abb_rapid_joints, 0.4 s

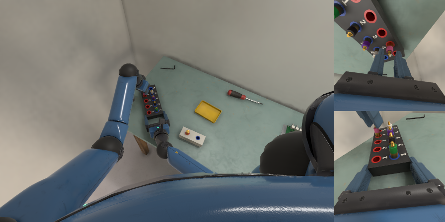R joints -37 -13 92 -72 -37 -98, 496 -58 23, 94 0 -34, 0 -100 0, 90. L joints -22 31 70 6 -83 -18, 634 -29 80, 24 -20 -95, 64 77 0, 26. Torso joints 695. Camera 94 -17 803, 47 -12 -87, -25 -97 0
T_ROB_R: MoveAbsJ [-37.2,-12.9,91.6,-72.2,-36.5,-97.5], vmax, fine, tool0;
T_ROB_R: g_MoveTo 89.8;
T_ROB_L: MoveAbsJ [-21.8,31.3,69.5,5.6,-83.4,-17.8], vmax, fine, tool0;
T_ROB_L: g_MoveTo 25.8;
Set_torso [695.4];

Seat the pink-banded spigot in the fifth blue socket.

T_ROB_R: MoveAbsJ [-37.2,-12.9,91.5,-72.1,-36.6,-97.6], vmax, fine, tool0;
T_ROB_R: g_MoveTo 79.8;
T_ROB_L: MoveAbsJ [-21.8,31.3,65.7,5.7,-79.6,-18.2], vmax, fine, tool0;
T_ROB_L: g_MoveTo 12.8;
